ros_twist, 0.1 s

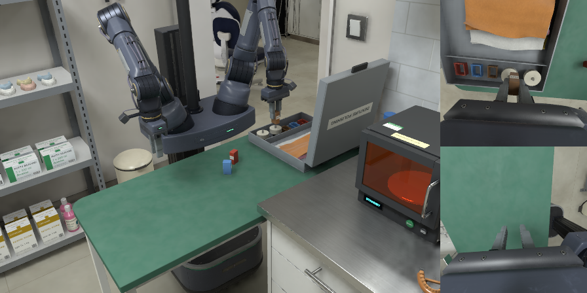R 379 -354 160, 0 0 -100, -100 -1 0, 27. L 319 190 110, 0 0 -100, 4 -100 0, 19. Base. Camera 1493 -766 804, -76 44 -48, 53 84 -6

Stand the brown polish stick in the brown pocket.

right_twist: {linear: {x: 0.000, y: 0.000, z: 0.000}, angular: {x: 0.00, y: 0.00, z: 0.00}}
right_gripper: {position: 0.027}
left_twist: {linear: {x: 0.005, y: 0.104, z: -0.002}, angular: {x: 0.00, y: 0.00, z: 0.00}}
left_gripper: {position: 0.012}
cmd_vel: {linear: {x: 0.000, y: 0.000}, angular: {z: 0.00}}
